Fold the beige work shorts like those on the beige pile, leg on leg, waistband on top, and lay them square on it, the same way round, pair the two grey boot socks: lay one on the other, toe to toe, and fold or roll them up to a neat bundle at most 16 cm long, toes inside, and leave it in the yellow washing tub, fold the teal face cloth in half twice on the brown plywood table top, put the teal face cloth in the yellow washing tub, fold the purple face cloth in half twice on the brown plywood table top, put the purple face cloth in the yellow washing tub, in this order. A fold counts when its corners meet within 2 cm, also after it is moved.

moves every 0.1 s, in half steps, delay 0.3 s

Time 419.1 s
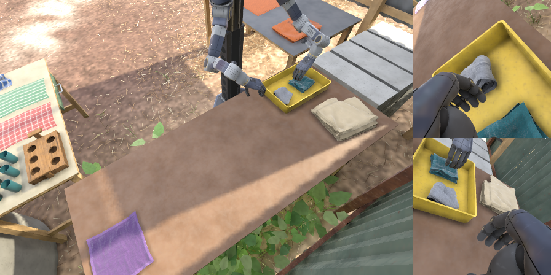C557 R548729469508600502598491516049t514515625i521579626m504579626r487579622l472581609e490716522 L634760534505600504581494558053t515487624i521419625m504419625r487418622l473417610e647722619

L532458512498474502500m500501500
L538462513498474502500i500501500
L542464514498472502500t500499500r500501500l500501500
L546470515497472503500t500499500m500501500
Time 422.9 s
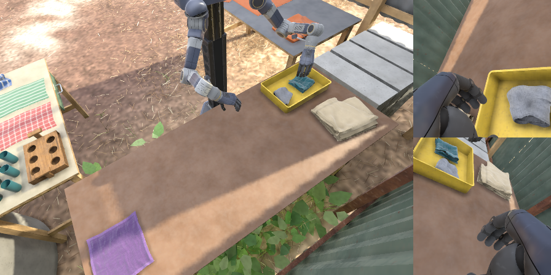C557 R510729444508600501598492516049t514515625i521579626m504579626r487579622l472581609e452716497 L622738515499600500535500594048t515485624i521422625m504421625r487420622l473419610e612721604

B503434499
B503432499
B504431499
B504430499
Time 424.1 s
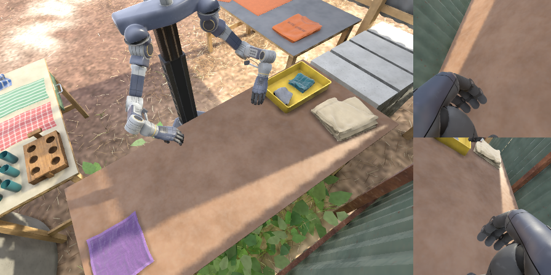C557 R434729395508600501599491515049t514515625i521579626m504579626r487579622l472581609e377716449 L547738465500600500536500593048t515485624i521422625m504421625r487420622l473419610e538721554

B503434499
B504435499
B504437499
B503440499
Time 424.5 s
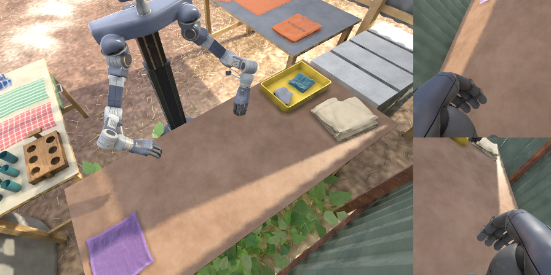C557 R407729378508600501599491514049t514515625i521579626m504579626r487579622l472581609e351716432 L521738448500600500536500593048t515485624i521422625m504421625r487420622l473419610e512721537

B503443499
B503445499
B502448499
B502451499
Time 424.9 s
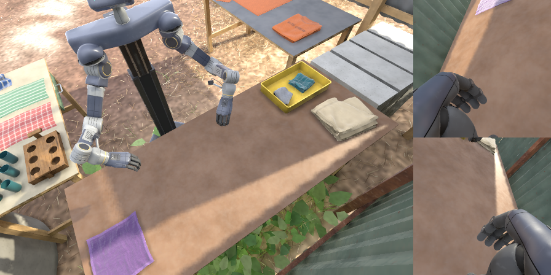C557 R381730361509600502599491514049t514515625i521579626m504579626r487579622l472581609e322716414 L495738430500600500536500593048t515485624i521422625m504421625r487420622l473419610e484721518

B502455499
B502459499
B502463500
B502467500
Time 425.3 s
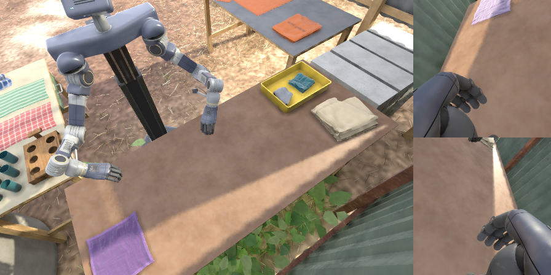C557 R364729351509600501599491514049t514515625i521579626m504579626r487579622l472581609e307716405 L478738420500600500537500593048t515485624i521422625m504421625r487420622l473419610e470721508

B502471500
B501475499
B501480499
B501485500
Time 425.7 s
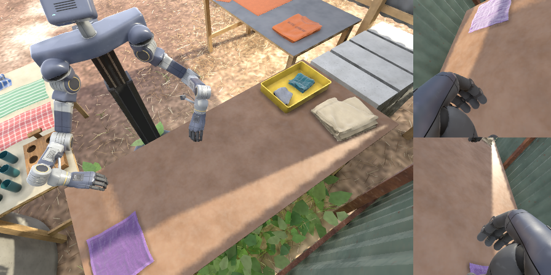C557 R348729341509600501599491514049t514515625i521579626m504579626r487579622l472581609e290716394 L462738409500600500537500593048t515485624i521422625m504421625r487420622l473419610e453721498

B501489500
B500493500
hold
hold
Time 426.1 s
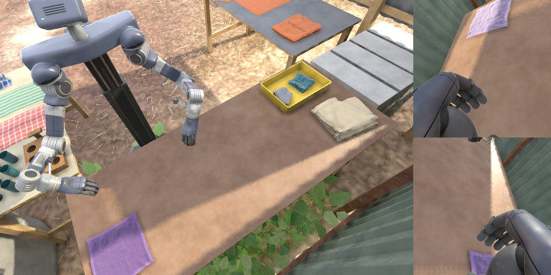C557 R341729337509600501599491513049t514515625i521579626m504579626r487579622l472581609e284716390 L455738405500600500537500593048t515485624i521422625m504421625r487420622l473419610e447721494

hold
R502504502 L502506502
R500518502e502518498 L500518502e500518498
R498536502e500536498 L498534502e502536498
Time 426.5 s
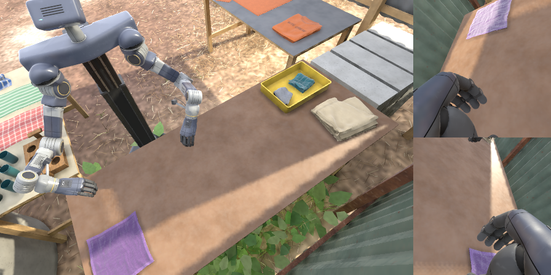C557 R340729336508600501599491513049t514515625i521579626m504579626r487579622l472581609e284716390 L454738405500600500537500593048t515485624i521422625m504421625r487420622l473419610e446721493

R498546502e500546498 L498546502e500546498
R500552502e502546500 L500552502e496546499
R500548502e502542500 L500548502e498544500
R500540502e500540498 L500540502e500540498
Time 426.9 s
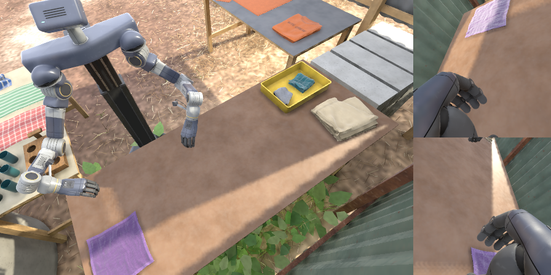C557 R340735336508600501599491513049t514515625i521579626m504579626r487579622l472581609e284723391 L454744405499600500537500593048t515485624i521422625m504421625r487420622l473419610e446727493

R500536502e500538498 L500536502e502538498
R500532502e501536496 L498532502e505536497
R500520502e501530494 L498520502e507528495
L500506502
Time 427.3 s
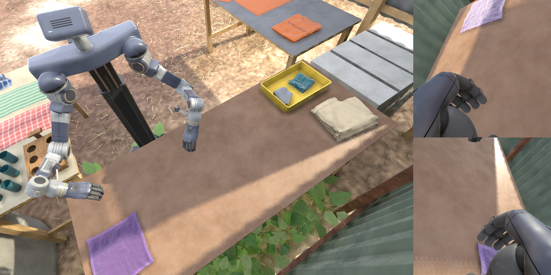C557 R340745336508600501599491513049t514515625i521579626m504579626r487579622l472581609e284730391 L454754405499600500537500593048t515485624i521422625m504421625r487420622l473419610e446735494

hold
hold
hold
hold
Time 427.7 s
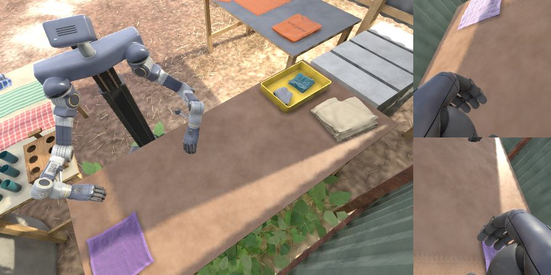C557 R340749336508600501599491513049t514515625i521579626m504579626r487579622l472581609e284736390 L454758404499600500537500593048t515485624i521422625m504421625r487420622l473419610e447740493

R500500500500502500500 L502500502
R505500497500504500500i500501500 L504500503500498500500
R509500494500510500500 L509500504500494500500
R515500489500514500500t501498500i500502500m500502500r500502500l500502500 L516500503500492500500
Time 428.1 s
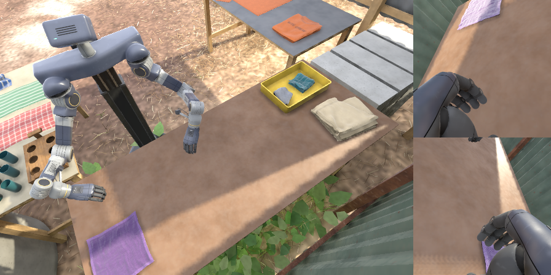C557 R340749336508600501599491513049t514515625i521579626m504579626r487579622l472581609e284736390 L454758405500600500537500593048t515485624i521422625m504421625r487420622l473419610e447740493

R521502486500520502500 L522500504500490500500
R526504481500524502500t500497500i500503500m500503500r500503500l500503500 L525500505500486502500
R531506478500526502500 L530502504500484502500
R534508474502530502500t500496500i500503500m500503500r500503500l500503500 L534502505500484500500
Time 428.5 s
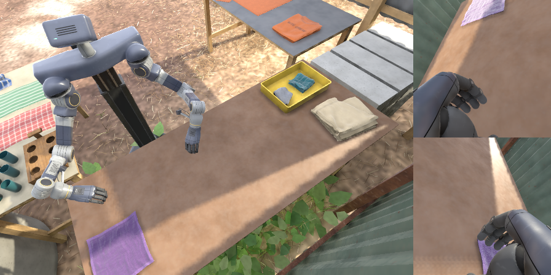C557 R343750334508600501600492505051t515514625i521580626m504580626r487580622l472583609e285736390 L457758405499600501533500594048t515485624i521422625m504421625r487420622l473419610e447740494

R534512474502530500500 L534500505500484500500
R531514476500530500500t500496500i500503500m500503500r500504500l500503500 L532500504500484500500
R531516476500530502500 L532500504500484500500
R534516474500530502500t500497500i500504500m500504500r500504500l500503500 L533500507498484500500
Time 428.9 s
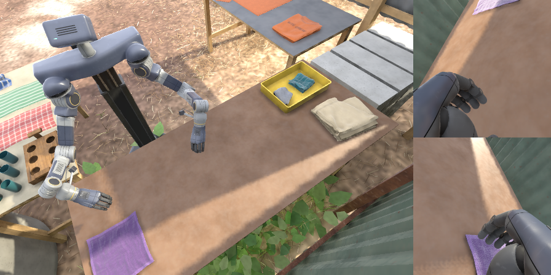C557 R350751328506600500598494484058t515510625i521583626m504583626r487584622l472586609e288736389 L464759406498600500521500598048t515485624i521422625m504421625r487420622l473419610e447740494

R534518474500530502500r500502500 L534500505498484500500
R531520476500530502500t500497500i500503500m500504500r500503500l501502499 L532502504500484502500
R531522476500530502500m500502500 L532500504500484502500
R531522476500530502500t500496500i499503500m500503500r500503500l500503499 L532500504500482500500
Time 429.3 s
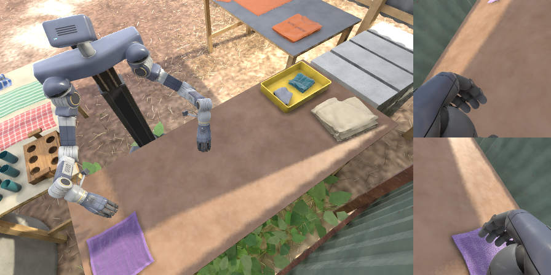C557 R357755322505600500592495462065t515507625i522587626m504587626r487588622l472590609e292737389 L471759406498600500509501600048t515485624i521422625m504421625r487420622l473419610e447740495

R532522474500530502500l500501500 L533500507500482500500
R532522474500530500500t500496500i500503500m500503500r500503500l500502499 L533500507500484500500e510492502
R534524474500528500500t500498500l500502499 L532502504500484500500e510490502
R536528473500526502500t500497500i500503500m500503500r500503500l500504499 L532502504500484500500
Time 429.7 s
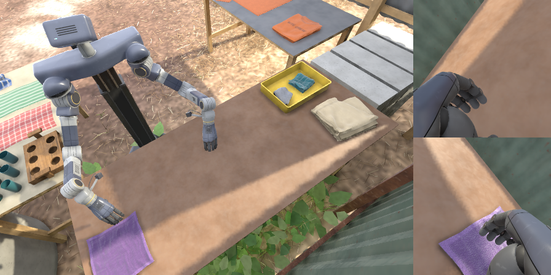C557 R364760316503600499581497442072t515503625i521590626m504590626r487591622l472593608e297737388 L479760407497600499496500600048t515485624i521422625m504421625r487420622l473419610e448740495

R537534471500526502500 L532500504500484500500
R537540469500526502500t500497500i500503500m500503500r500503500l499504498 L532500504500484500500
R536542473498524502500 L532500504500484502500
R531542478498522502500t500498500i500502500m500502500r500502500 L531500506500484502500
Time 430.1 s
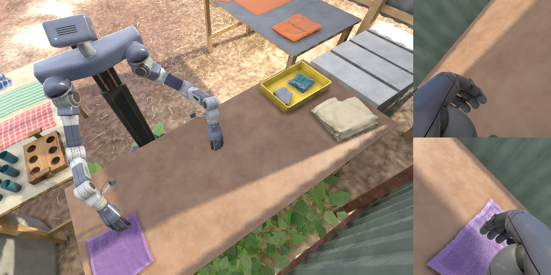C557 R373768309502600500565499424080t515499625i521594626m504594626r487594622l473595607e306735386 L487760408496600499482500598048t515485624i521422625m504421625r487420622l473419610e449738495

R517540485500520500500l500501500 L531500506500484500500
R507536493500516500500 L532500504500484500500
R500530500 L528498504500484500500
R498524502e500500498 L526498503500486500500
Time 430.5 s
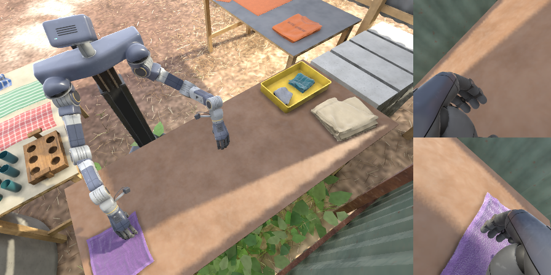C557 R380777304501600500551500414085t515497625i521597626m504596626r487597622l472597606e314732385 L495761409495600499471500596048t515485624i521422625m504421625r487420622l473419610e450737494

R498518502e498498498 L520500504500488500500
R498512502 L516500503500492500500
R498508502 L510498502500494500500
R498504502 L506498501
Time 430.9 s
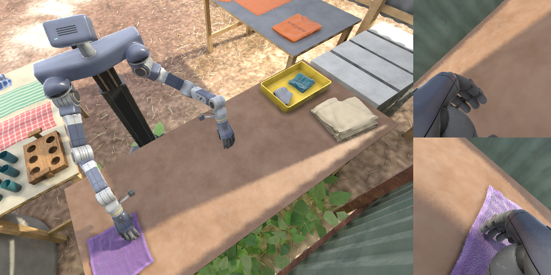C557 R380782303500600499548499413085t515497625i521597626m504596626r487597622l472598606e315733385 L500761409495600498461500592048t515485624i521422625m504421625r487420622l473419610e451736494

hold
hold
hold
R498500502
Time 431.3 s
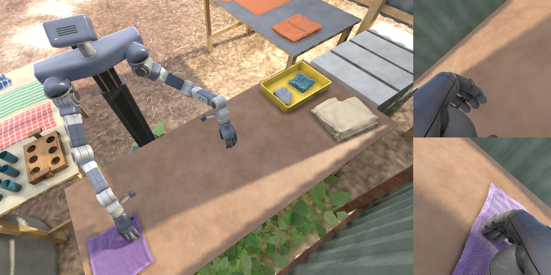C557 R380784303500600499549499413085t515497625i521597626m504596626r487597622l472598606e315733385 L503761409495600498458499591048t515485624i521422625m504421625r487420622l473419610e452735493

hold
L496498501
hold
hold
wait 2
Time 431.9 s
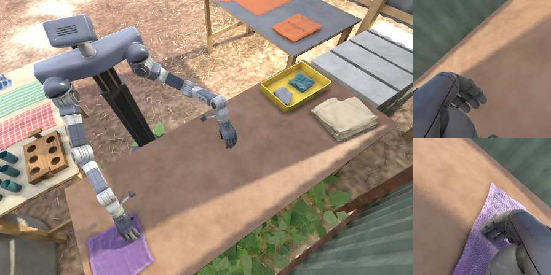C557 R380784303500600499549499413085t515497625i521597626m504596626r487597622l472598606e315733385 L503761409495600498458499591048t515485624i521422625m504421625r487420622l473419610e452735493

R498500502
hold
R498502502
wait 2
R498502502
hold
R497502504
Rm500501500
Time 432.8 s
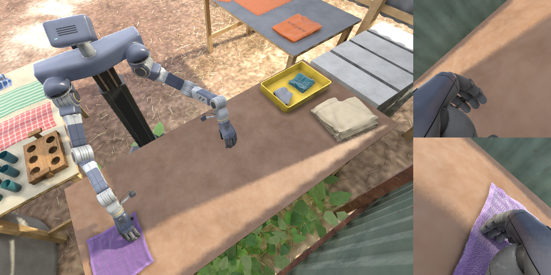C557 R380785303500600499549499413085t515497625i521597626m504596626r487597622l472598606e315733385 L503761409495600498458499591048t515485624i521422625m504421625r487420622l473419610e452735493

hold
R498502502
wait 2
Rm501501500
Rt501501500
R499504504t501501499
R501504506
R504502511
R507502518
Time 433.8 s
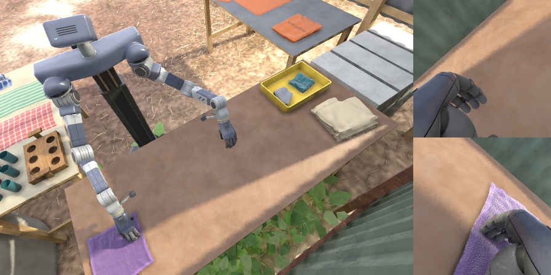C557 R380785303500600499548499413085t515497624i521597626m504597625r487597622l472598606e315733385 L503761409495600498458499591048t515485624i521422625m504421625r487420622l473419610e452735493

R509502526
R512502533t500499501m500499500
R515504536
R518504540m500498500
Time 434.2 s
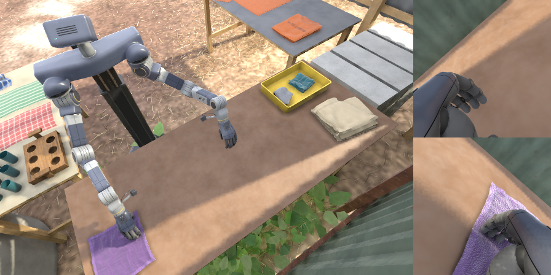C557 R382785305501600499548499413085t515498624i521597626m504598625r487597622l472598606e315734386 L503761409495600498458499591048t515485624i521422625m504421625r487420622l473419610e452735493

R520504543i500500499
R520504545
R520504545t502500500
R520504543m500499500
